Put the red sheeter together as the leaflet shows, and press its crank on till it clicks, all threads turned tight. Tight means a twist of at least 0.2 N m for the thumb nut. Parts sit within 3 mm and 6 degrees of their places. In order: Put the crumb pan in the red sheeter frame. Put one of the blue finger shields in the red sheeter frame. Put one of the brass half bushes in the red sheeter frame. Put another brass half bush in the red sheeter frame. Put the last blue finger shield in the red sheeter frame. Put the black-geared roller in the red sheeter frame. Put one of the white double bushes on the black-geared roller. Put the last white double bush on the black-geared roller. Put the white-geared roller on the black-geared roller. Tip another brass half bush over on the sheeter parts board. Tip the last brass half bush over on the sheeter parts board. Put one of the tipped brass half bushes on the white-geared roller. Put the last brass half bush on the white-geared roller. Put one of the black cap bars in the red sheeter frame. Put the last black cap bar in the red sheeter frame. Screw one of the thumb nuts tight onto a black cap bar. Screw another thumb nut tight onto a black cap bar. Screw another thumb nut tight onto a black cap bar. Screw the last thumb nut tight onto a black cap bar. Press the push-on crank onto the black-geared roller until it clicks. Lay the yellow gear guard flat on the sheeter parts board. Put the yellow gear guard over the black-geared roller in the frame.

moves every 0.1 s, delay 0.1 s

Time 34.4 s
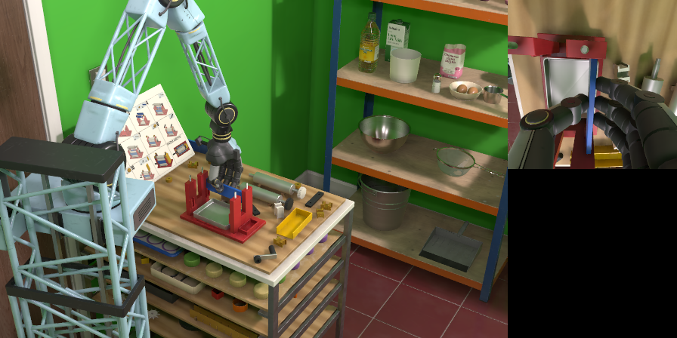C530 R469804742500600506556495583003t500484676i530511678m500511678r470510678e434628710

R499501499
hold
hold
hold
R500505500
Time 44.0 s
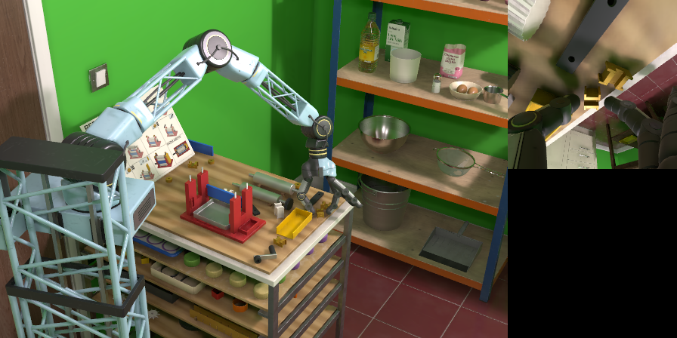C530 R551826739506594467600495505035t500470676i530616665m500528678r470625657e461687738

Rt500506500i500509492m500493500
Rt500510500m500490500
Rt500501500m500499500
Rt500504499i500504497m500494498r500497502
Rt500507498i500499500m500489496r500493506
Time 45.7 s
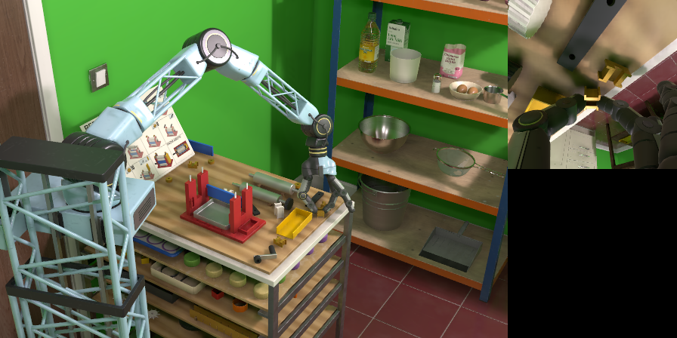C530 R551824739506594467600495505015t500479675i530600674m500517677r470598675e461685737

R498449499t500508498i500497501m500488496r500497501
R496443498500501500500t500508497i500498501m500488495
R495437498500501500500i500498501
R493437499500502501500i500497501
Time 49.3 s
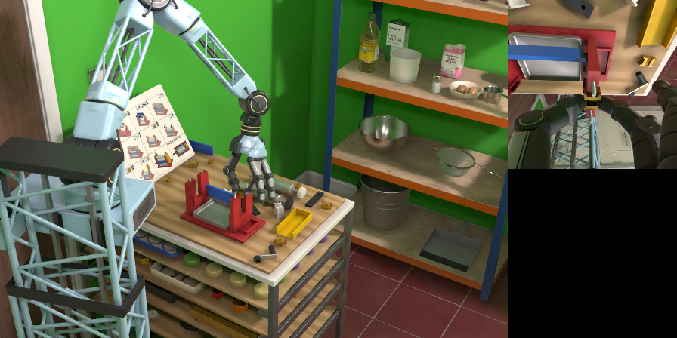C530 R486794719486594468584494446014t500479675i530594677m500516677r470594676e421642730

R500522500
R500522500501500499500
R500523500
R500521500501500499500
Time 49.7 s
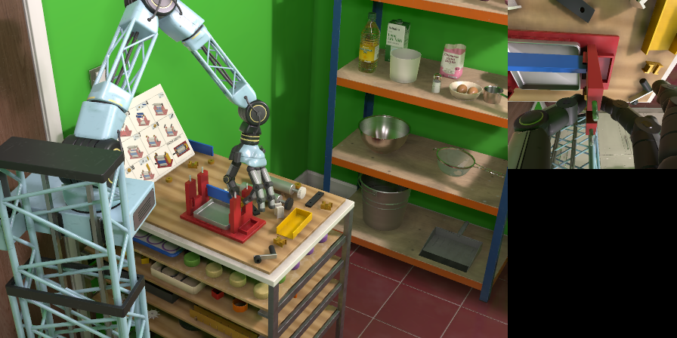C530 R486803719486594469584494445014t500479675i530594677m500516677r470594676e424647733

R500518500
R500513500e505509505
R500507500501500500500e503506504
Re501502501
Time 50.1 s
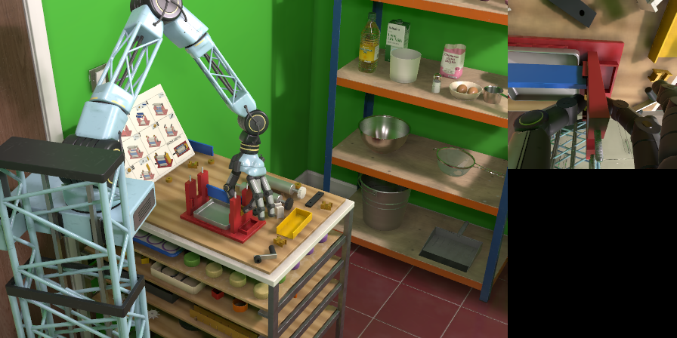C530 R486810719487594470584494445014t500479675i530594677m500516677r470594676e427651736

hold
hold
R500500501t500504499m500494498
Rt500500501m500499500
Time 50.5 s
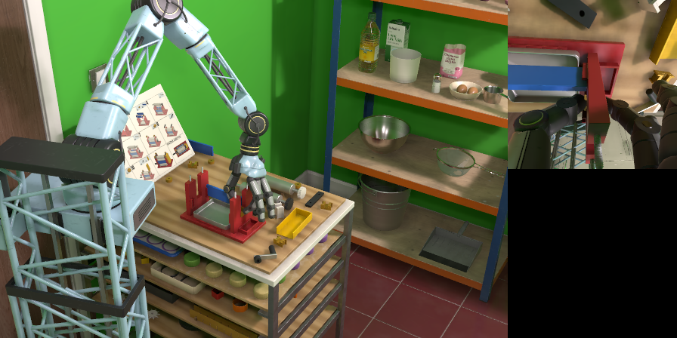C530 R486811719487595470584494445014t500479675i530594677m500516677r470594676e427652737

Rt500499500m500501500
hold
Rt500499499m500501499
Rt500499500
Rt500495500i500502499m500505500r500502499
Rt500493500i500515492m500508500r500515492
Rt500494500i500520489m500508501r500520489
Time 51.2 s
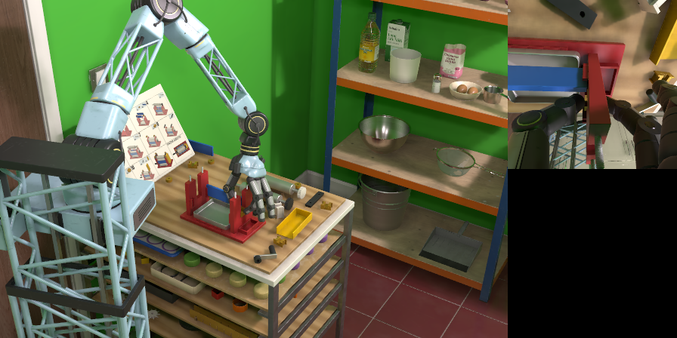C530 R486811719487595470584494445022t500476675i530595676m500521677r470595676e427652737

Rt500497500i500520488m500504501r500517490
Ri500515489r500514490
Ri500511491r500512491
Ri500508494
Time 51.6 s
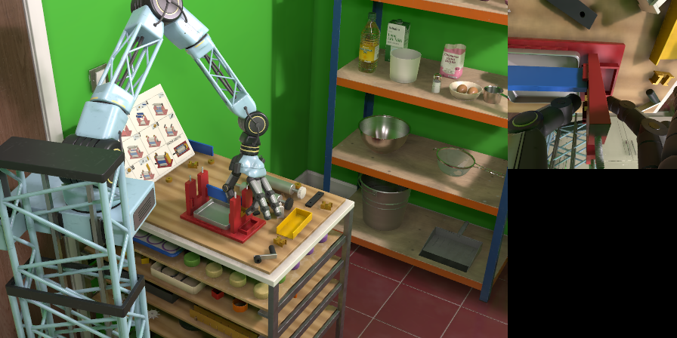C530 R486811719487595470584494445032t500471676i530618662m500527678r470617663e427652737

Rr500505496
Ri500502498
R500498500t500498500m500501500r500501499
R500491500
R500482500
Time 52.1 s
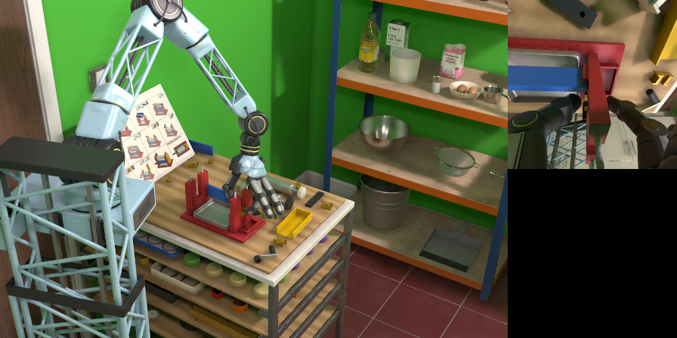C530 R486811719487595470584494445032t500471676i530624657m500527678r470624658e427652736

R500471499
R500465500
R504461504501497501500
R508461511502492502500
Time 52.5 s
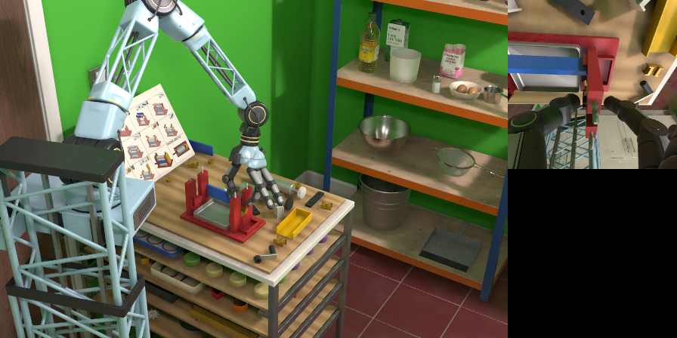C530 R486800719487595471584494445035t500470676i530624657m500528678r470624657e423645732

R518462520504485503500
R526466528507478505500
R535474532509471505500
R543481531510467505500
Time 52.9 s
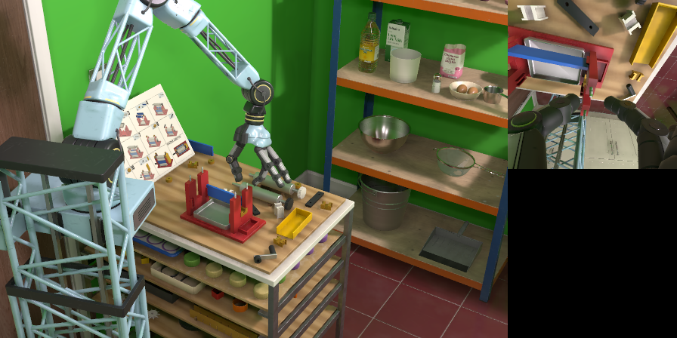C530 R492785727489596474593500462035t500469676i530624657m500528678r470624657e422636724

R549490528511464505500
R552495525511462504500
R554499522511461503500
R554500521511461502500
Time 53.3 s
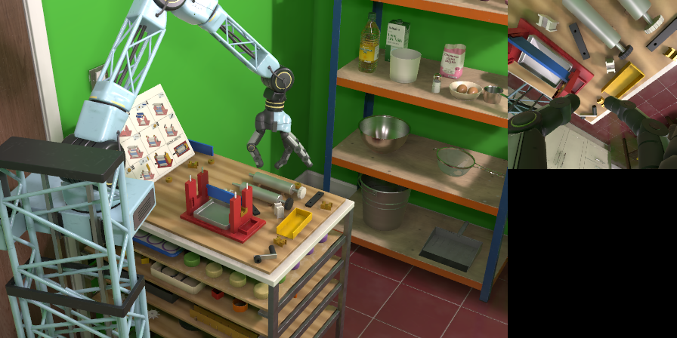C530 R510780739492598483599510512035t500469676i530624657m500528678r470624657e435636718

R554503520511462500500
R553508519510463499500
R548519514509467498500
R542530509507471498500
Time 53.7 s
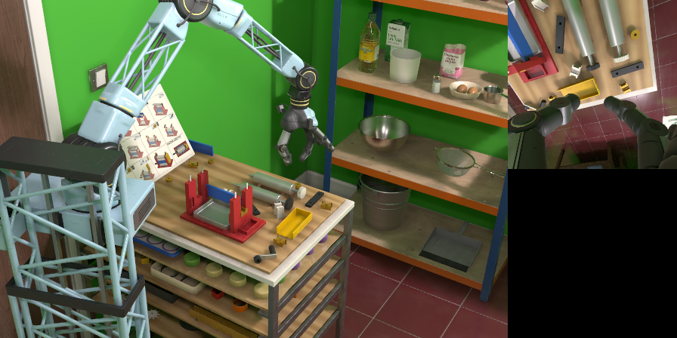C530 R532781748497600494578506562035t500469676i530624657m500528678r470624657e452641712

R536544503506477498500
R532554499505481498500
R528560496504483498500e537539497
R525558496504484498500e534539497
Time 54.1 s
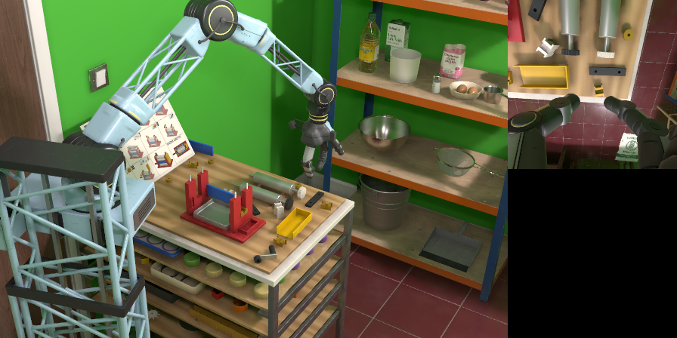C530 R548796750499600501552500585035t500469676i530624657m500528678r470625657e469653709

R520549497504487498500e528534495
R515537497503491498500e522526494
R509521498502495498500
hold
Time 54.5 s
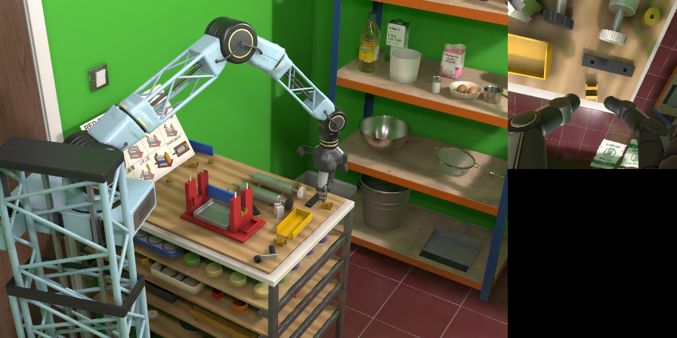C530 R557815749501600505535495593035t500469676i530624657m500528678r470624657e480667707

hold
hold
hold
R500511500
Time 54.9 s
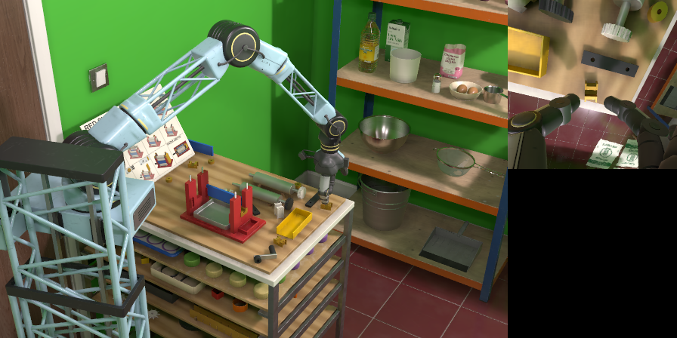C530 R557817749502600506533494594035t500469676i530624657m500528678r470625657e482668707

R500520500
R500524500
R500518500
R499510499
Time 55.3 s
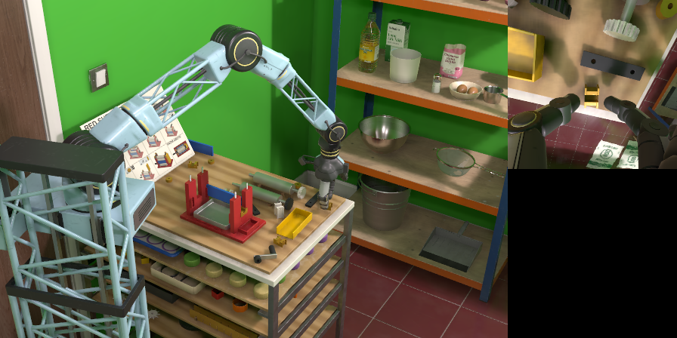C530 R558824749501600506534494594035t500469676i530624657m500528678r470625657e484673708

R499503500
hold
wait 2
Rt500501501m500498500
Rt500504500m500495500
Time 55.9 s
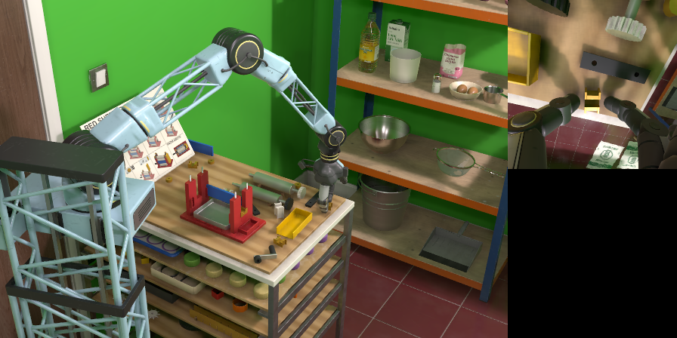C530 R557826749502600506534494594035t500470676i530624657m500528678r470625657e484674708

Rt500508500m500491500
Rt500511500m500495500
Rt500505500m500495500
Rt500505500m500495500
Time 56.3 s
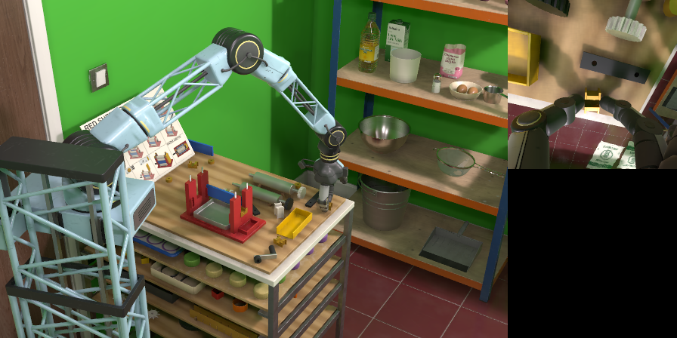C530 R557826749502600506534494594020t500477676i530624657m500521678r470625657e484674708

Rt500501499m500497499
Rt500505498i500497503m500493497r500496503
Ri500495504r500494505
Rt500505499i500494505m500493498r500493506
Ri500493506r500493506
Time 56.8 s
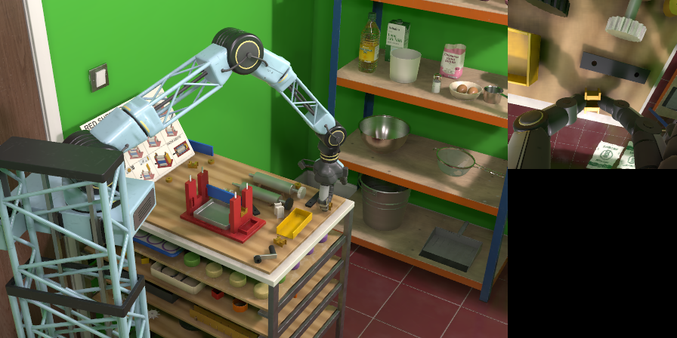C530 R557826749502600506534494594016t500479675i530622659m500518678r470621660e484674708

Ri500494504r500493505
Ri500493505r500496503
hold
R500497500i500497503r500497502
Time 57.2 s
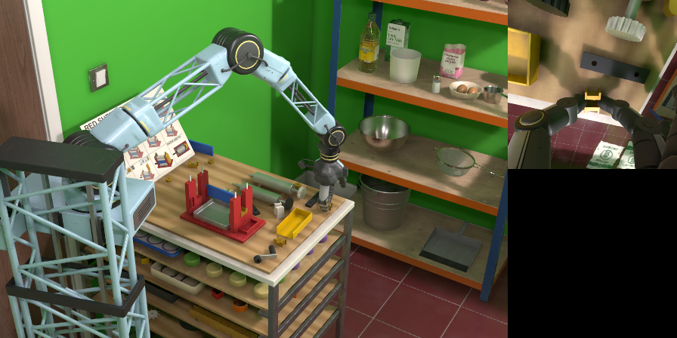C530 R557826749502600506534494594016t500479676i530614665m500518678r470613666e484674708

R499490500
R495480497500499500500
R488470494500496500500t500506498i500498501m500491497r500497502
R477464488500492500500t500507498m500490497r500496503
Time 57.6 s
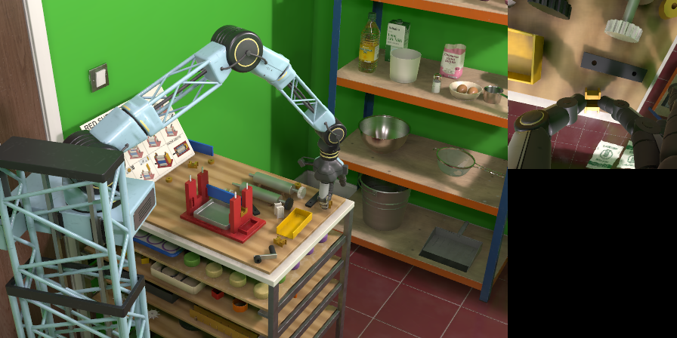C530 R557823749502600506533494594016t500479676i530611668m500518678r470611668e483671707

R467460484499488500500t500508497i500497502m500489496r500495503
R459457479499486501500t500509497i500494503m500488496r500495503
R455456477499484501500i500493504m500487495r500496502
R454456476499484501500t500510497i500493504m500486495r500495503
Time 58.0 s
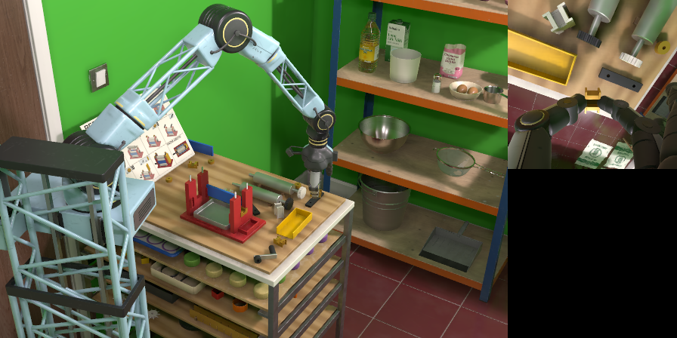C530 R545807743501600506519494598014t500480676i530608670m500518678r470606671e475653701

R453457476499483501500i500492504r500494503
R452458477499483501500
R451460478500483501500i500495502r500496502
R448467481500482501500i500497502r500496502
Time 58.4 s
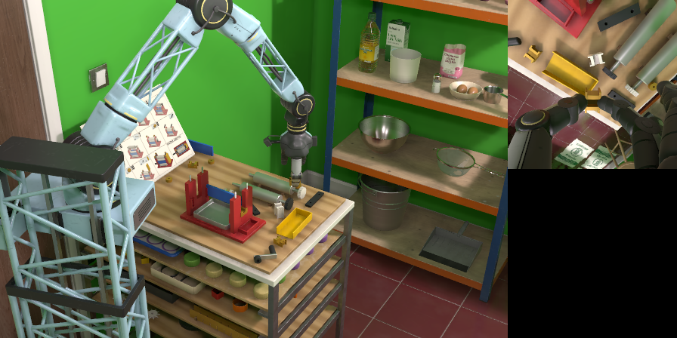C530 R526790733500600505496495600014t500481676i530598675m500518678r470600674e462633689

R444476485499480501500
R439486491499479501500
R436495498499478501500
R435502504499477501500
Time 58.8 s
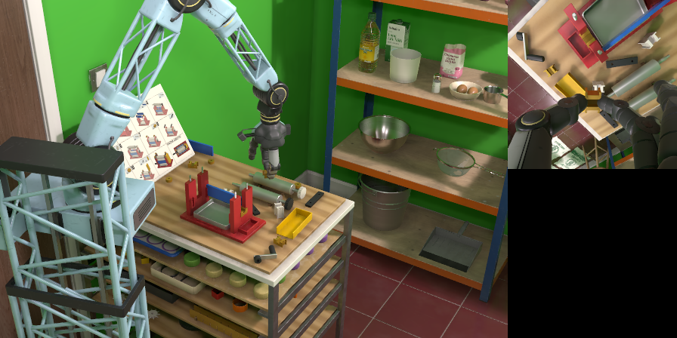C530 R504780727499600505469495595014t500481676i530596676m500518678r470596676e448619679

R436507511500478501500
R438510519500479501500
R439513524500479501500
R440514527500480501500
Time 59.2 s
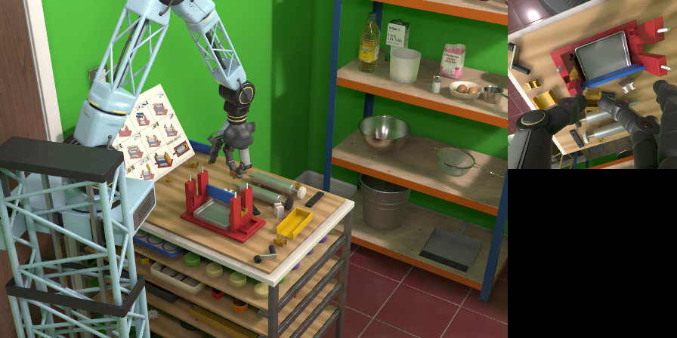C530 R478782730498600505442495581014t500481676i530595677m500518678r470596676e439615679

R443514527501481501500
R450512524501483501500
R459510519500486501500e489504519
R472507514500490500500
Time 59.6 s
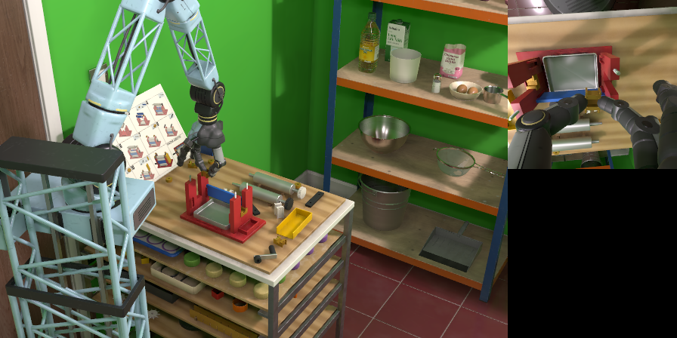C530 R455787740496600504422495563014t500481676i530595677m500518678r470596676e435616687

R487503507
hold
hold
R501500500501500501500
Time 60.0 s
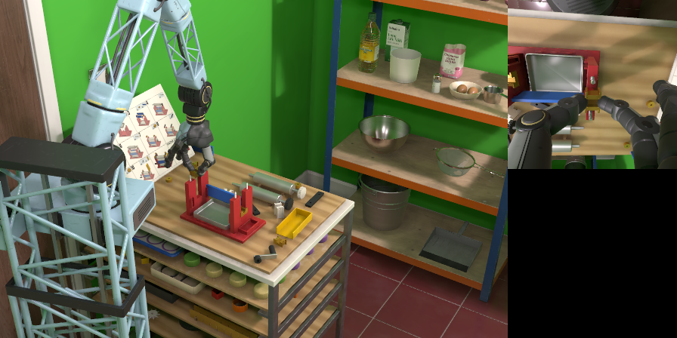C530 R448789744496600503417495556014t500481676i530595676m500518678r470596676e432617692

hold
hold
hold
hold
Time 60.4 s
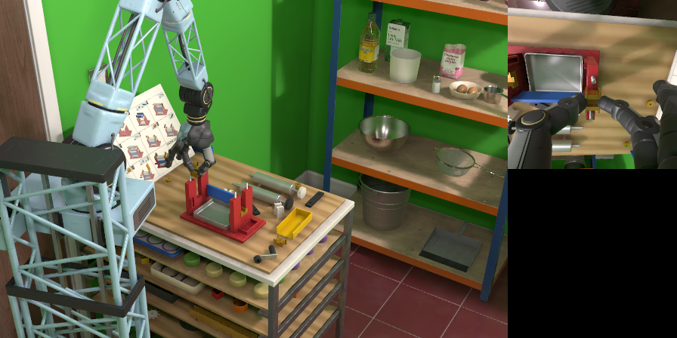C530 R448789744495600504417494556014t500481676i530595677m500518678r470596676e433617691

R500501499500500501500
R501502499500500502500
R501504499
R500504500
